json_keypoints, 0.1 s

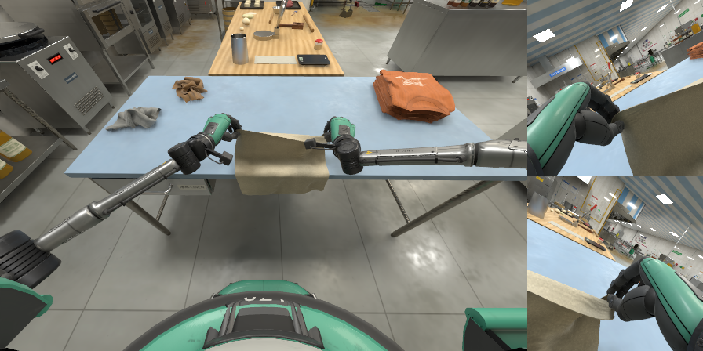R 614 -228 907, 61 -1 -79, 77 -24 59, 0, tips 16 46 122, 21 57 125, 4 55 124, -13 52 122, -28 54 109. L 593 90 934, 58 -37 -72, -72 18 -67, 0, tips 17 -43 123, 21 -55 125, 4 -50 126, -13 -47 122, -28 -50 109. Base. Head 0 48. Camera 116 0 1324, 60 0 -80, 0 -100 0
{"right": {"points": [541.4, -226.6, 1002.8, 606.5, -225.3, 901.5, 621.9, -230.0, 913.3], "thumb": [16.1, 45.7, 121.5], "index": [21.1, 56.7, 124.8], "middle": [4.5, 54.6, 124.4], "ring": [-12.6, 52.3, 121.5], "little": [-27.6, 53.9, 109.2]}, "left": {"points": [522.4, 133.5, 1021.2, 585.4, 91.5, 927.6, 599.8, 87.9, 941.0], "thumb": [16.6, -42.6, 123.1], "index": [20.6, -55.4, 124.7], "middle": [4.3, -50.2, 125.5], "ring": [-12.6, -47.4, 121.7], "little": [-28.0, -49.7, 109.4]}, "base": [0.0, 0.0, 0.000], "head": [0.000, 0.838]}

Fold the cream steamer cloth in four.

{"right": {"points": [526.0, -227.4, 992.5, 589.3, -225.1, 890.1, 605.0, -229.9, 901.6], "thumb": [16.8, 54.7, 117.6], "index": [20.5, 49.0, 121.9], "middle": [3.8, 52.6, 123.9], "little": [-27.5, 53.9, 109.2]}, "left": {"points": [498.4, 134.8, 1001.4, 565.4, 91.2, 911.4, 579.2, 87.8, 925.5], "thumb": [17.3, -55.2, 118.2], "index": [20.2, -49.0, 122.2], "middle": [4.6, -45.5, 123.2], "little": [-28.0, -49.6, 109.4]}, "base": [0.2, 0.0, 0.000]}
